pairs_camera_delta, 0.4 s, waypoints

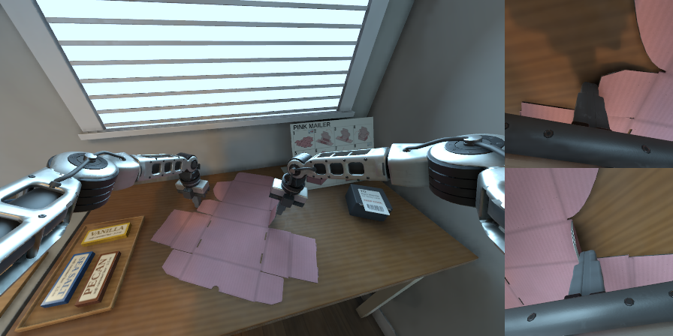R 97 152 598, -19 76 62, 95 29 -7, 0. L -224 149 692, 0 80 60, 97 14 -19, 0. Base. Camera 545, 0 -80 -59

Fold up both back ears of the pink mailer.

R: position x=-43 y=+5 z=+16 rotation rx=+1.3 ry=-4.2 rz=+5.6 | L: position x=+2 y=-3 z=-3 rotation rx=+0.0 ry=-0.5 rz=-0.1 | base forward=+0 left=+0 turn_left=+0.0
